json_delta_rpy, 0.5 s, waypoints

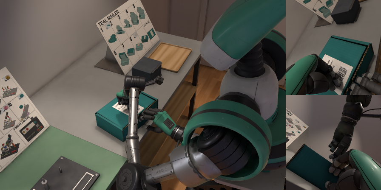R 412 -58 782, 86 -12 -50, 49 -7 87, 21, tips 15 29 125, 21 64 126, 4 65 125, -12 65 122, -28 67 109. L 467 -63 826, -7 6 -100, -75 66 10, 0, tips 15 -67 113, 22 -43 122, 5 -37 118, -10 -44 56, -22 -42 51. Base. Camera 20 682 1635, 36 -68 -64, -89 -46 -1

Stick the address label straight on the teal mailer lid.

{"right": {"position": {"x": 0.2, "y": -0.3, "z": 0.0}, "thumb": {"thumb_x": 0.2, "thumb_y": 0.1, "thumb_z": 0.0}, "index": {"index_x": 0.0, "index_y": 0.2, "index_z": 0.2}, "middle": {"middle_x": 0.0, "middle_y": 0.2, "middle_z": 0.1}, "ring": {"ring_x": 0.0, "ring_y": 0.7, "ring_z": 0.0}, "little": {"little_x": 0.1, "little_y": -0.2, "little_z": 0.0}}, "left": {"position": {"x": 76.3, "y": -37.3, "z": 6.7}, "thumb": {"thumb_x": 3.9, "thumb_y": -7.0, "thumb_z": -4.9}, "index": {"index_x": -2.9, "index_y": 9.2, "index_z": -4.7}, "middle": {"middle_x": -0.1, "middle_y": 2.5, "middle_z": -1.6}, "ring": {"ring_x": -0.1, "ring_y": 0.3, "ring_z": 0.0}, "little": {"little_x": -0.4, "little_y": -0.1, "little_z": 0.5}}, "base": {"forward": 0.1, "left": 0.0, "turn_left": 0.0}}
